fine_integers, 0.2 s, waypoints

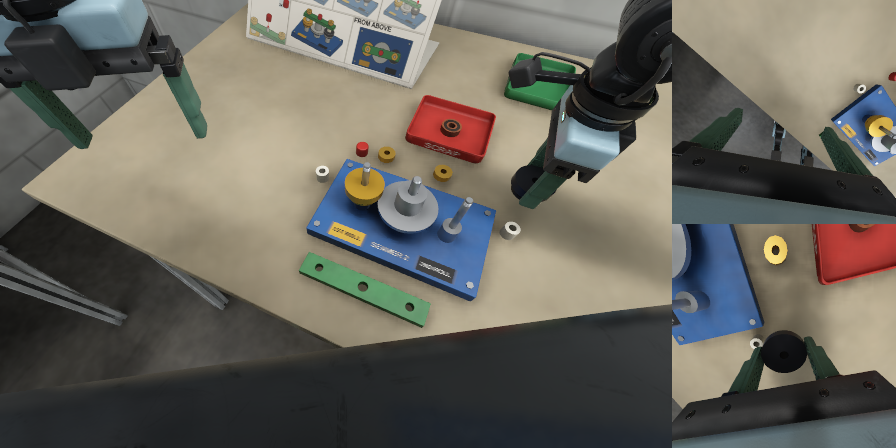R 430 -319 68, -1 -1 -100, 85 -53 0, 56. L 469 164 186, 0 0 -100, 0 -100 0, 110. Camera 201 -9 409, 50 -6 -86, -13 -99 0
42973,-31931,6789,27452,15213,-160,5552,46868,16438,18603,31416,15,5,11000

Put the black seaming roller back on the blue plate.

39870,-24491,12789,27435,15132,-152,4352,46867,16488,18506,31414,-41,-6,11000
